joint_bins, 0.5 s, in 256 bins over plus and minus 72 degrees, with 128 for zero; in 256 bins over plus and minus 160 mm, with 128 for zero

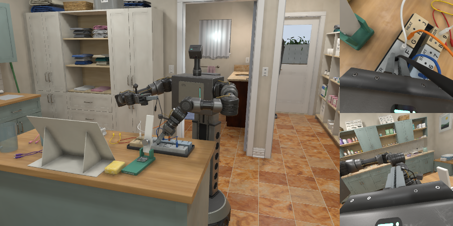R joints 71 35 -64 102 -15 28 80, 538 2 305, -5 99 14, 100 5 0, 2. L joints 86 31 -87 100 -54 -13 100, 615 78 66, 38 -48 -79, -80 -60 -2, 11. Torso joints 723. Base. Camera 1796 1045 631, -78 -58 -25, -60 80 0

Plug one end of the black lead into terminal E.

128 128 128 128 128 128 128 8 128 128 128 128 128 128 128 50 128 128 128 128
